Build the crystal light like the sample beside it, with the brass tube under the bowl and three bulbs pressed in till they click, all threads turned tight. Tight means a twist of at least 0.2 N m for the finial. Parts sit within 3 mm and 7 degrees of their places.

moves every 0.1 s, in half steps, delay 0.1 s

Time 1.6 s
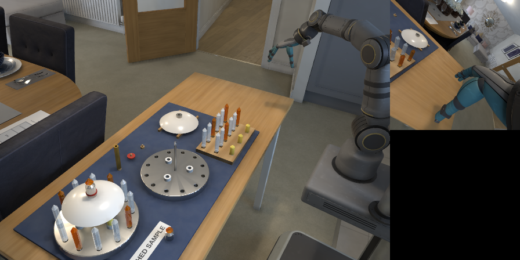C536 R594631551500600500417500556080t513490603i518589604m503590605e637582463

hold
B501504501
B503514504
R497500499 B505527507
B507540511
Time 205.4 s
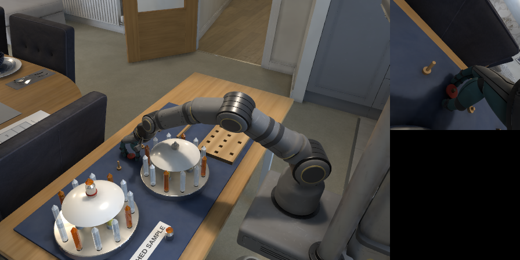C536 R448693470500600500415500553041t513512605i520566606m506565605e531610421

Rm500501500
hold
Ri501501499
hold
hold
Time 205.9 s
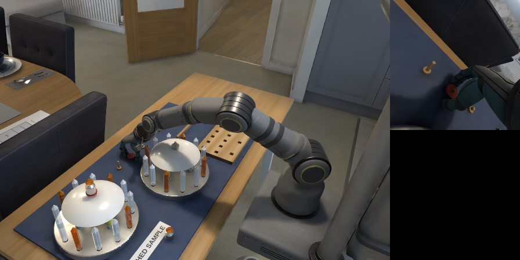C536 R448693470500600500415500553041t513512605i520566605m506566605e531610421

R502496499t500503500i500497500m500497500
R502492499t500505500i499495501m500495500
Rt500505500m500495500
Rt500505500i500495500m500495500
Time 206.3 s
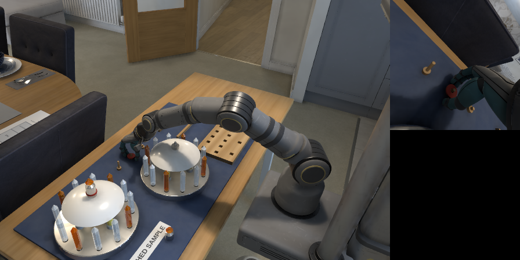C536 R448692469500600500415500553035t513515605i520563605m506563605e531610421

R503498501t500504500i500494500m500495500
Rt500504500i500494500m500495500
Rt500504500i500495500m500495500
R501496502t500505500i500496500m499500500
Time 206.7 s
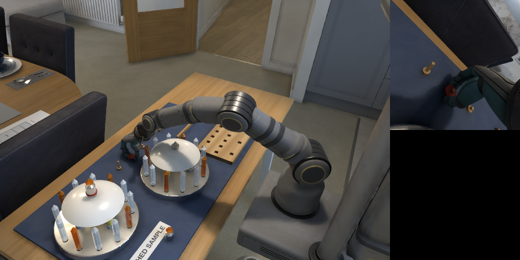C536 R449692470500600500415500553025t513520605i520557606m506558606e531609420

R501484502t500503499i500498499m500498499
R503464501t500507498i499496499m500496498
R502434499t500505499i499497499
R506406498t500506499i499496499
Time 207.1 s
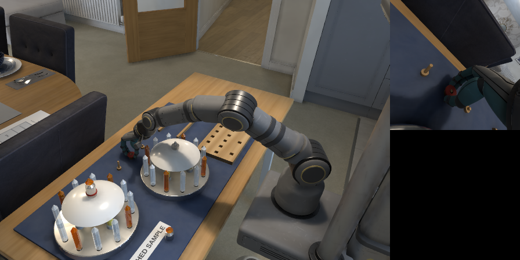C536 R449689470500600500415500553023t513521604i520556606m506557605e532609420

R509382496
R515368494500498500500
R526362490
R537362484500498500500
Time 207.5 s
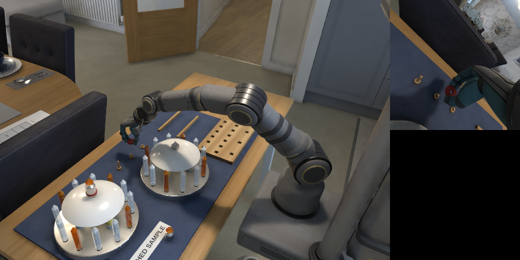C536 R450669468500600500415500553023t513521605i520556605m506557605e538600417

R555372477500498500500
R573386466t501507498m500496499
R592410456500498500500t501508498i500496499
R610438447t501509498m500495499
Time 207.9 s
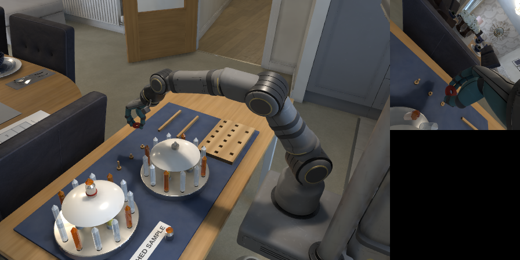C536 R458652465499600500414499552023t513521604i520556605m506557605e547593415

R622466443
R626490439499498498500
R625508439
R613518444
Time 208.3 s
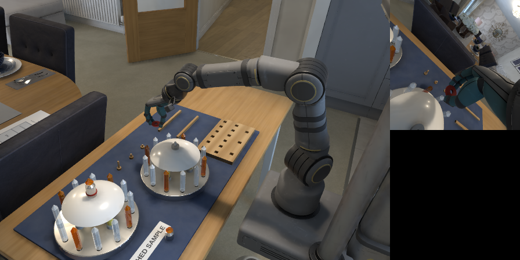C536 R479646454499600500414499551022t513521604i520555605m506557605e574581416

R584526457
R553528471500498500500
R527522486
R512514493t501506499i499497499m499497499
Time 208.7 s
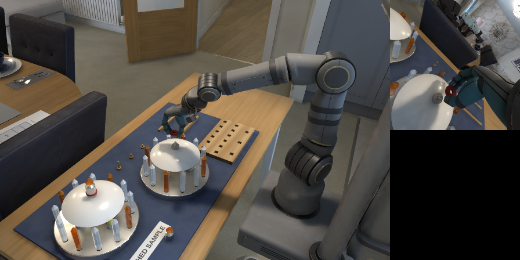C536 R490650449499600500414499551022t513521604i520555605m506557605e588581423

hold
hold
hold
hold
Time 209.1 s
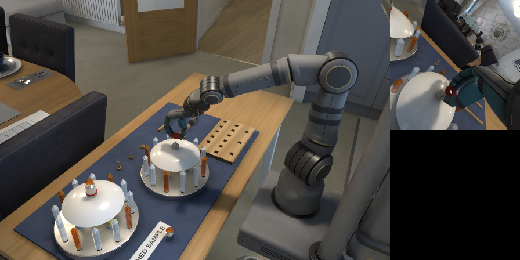C536 R490651448499600500414499551023t513521604i520556605m505557605e588581424

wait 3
R498502501
R496506501
R496510500
R496512500
R498514501
R498514501
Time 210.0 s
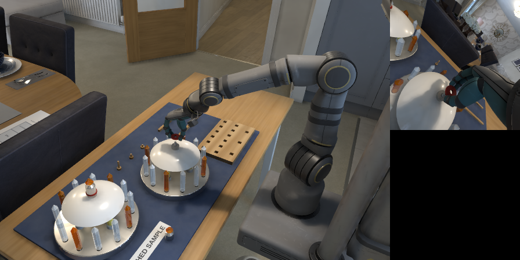C536 R490652448500600500414499550023t513521604i520556605m505557605e587581423

R501516502
R501516502
R501514502
R499510503
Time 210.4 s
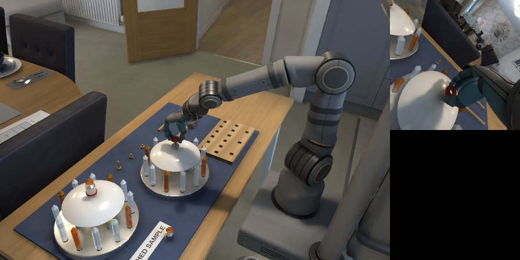C536 R490655448500600500414500551023t513521604i520556605m505557605e586580422

hold
R501504502
R500504500
R500504500
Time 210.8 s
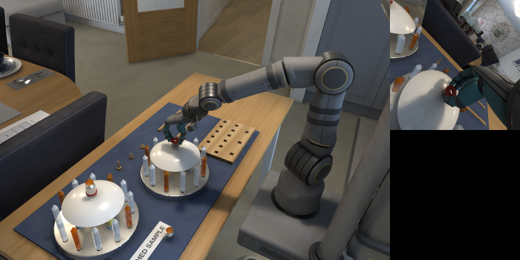C536 R490656448499600500414499550023t513521604i520556605m505557605e585580422

hold
R499504503
R499504503
R501504502
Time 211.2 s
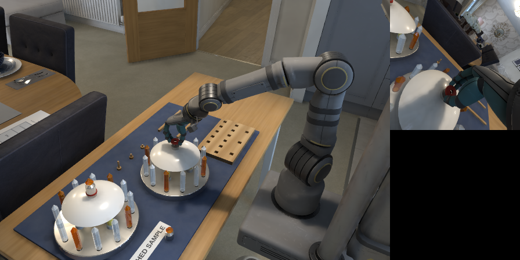C536 R490656448499600500414499551023t513521604i520556605m505557605e585580422

R501504502
R501504502t499506499i500497500
R500504500
R498506501
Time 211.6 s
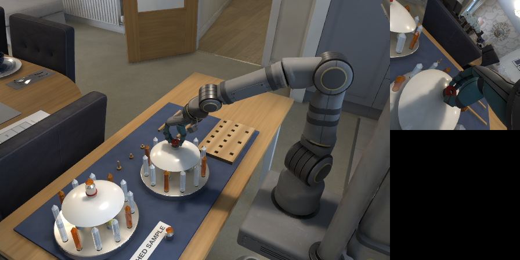C536 R490657448499600500414499550023t512521604i520556605m505557605e585580421

R498508501
R499510503
R501510502
R501510502
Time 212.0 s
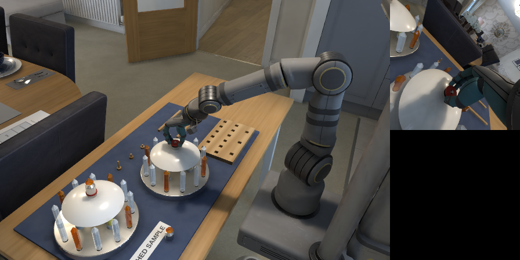C536 R490659448500600500414499551023t512520604i520555606m505557605e584580421

R501508502t502507499m501496499
hold
hold
hold
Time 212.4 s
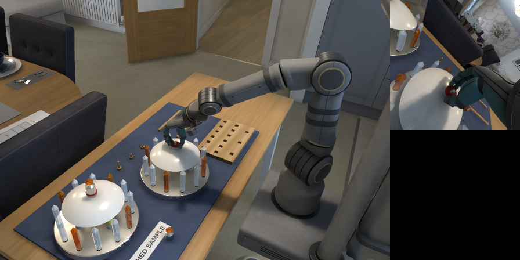C536 R490660448499600500414499551023t513521605i520555606m506557605e584580421

Rt500505499i499498499m500497499
Rt500502500i500499500m500499500
Rt500499500i500501500m500501500
Rt500499500i500501500m500501500
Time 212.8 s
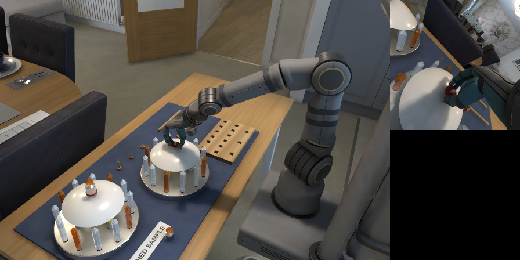C536 R490660448499600500414499551024t513520605i520556606m506557606e583580421

Rt500498500i500502500m500502500
Rt500498500i500503500m500503500
Rt500495500i500506500m500505500
Rt500495500i500508500m500506500
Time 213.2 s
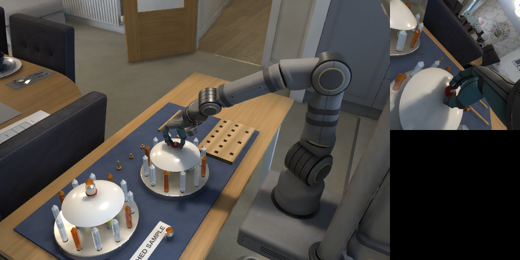C536 R490660448499600500414499551031t512517605i520560606m506561606e583580421

Ri500506500
Ri500503500m499502500
hold
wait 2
R500484500
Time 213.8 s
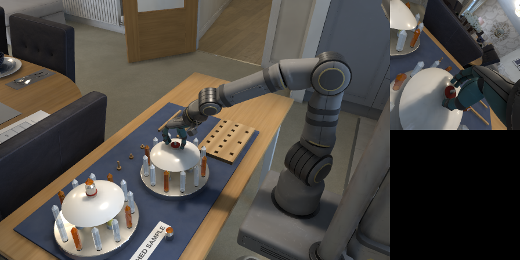C536 R490660448499600500414499551039t512513605i520565606m505565606e583580421

R500464496
R498450467500498500500
R499444432500494500500e534504521
R499454396500492500500e530504516
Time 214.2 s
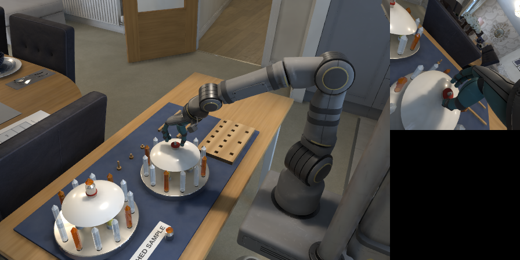C536 R490655446500600500413499550039t512513605i520565606m505565606e586580422

R498466372500490500500
R499480359500488500500
R500488354499488498500
R499498353499488498500
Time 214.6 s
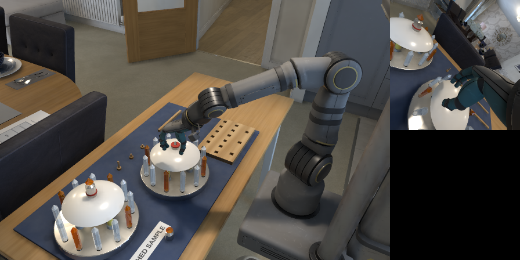C536 R489649424499600501410499545039t512513605i520565606m505565606e589581423

R499508353497488499500
R498524355498486501500
R500542361498486501500
R500568376500486500500
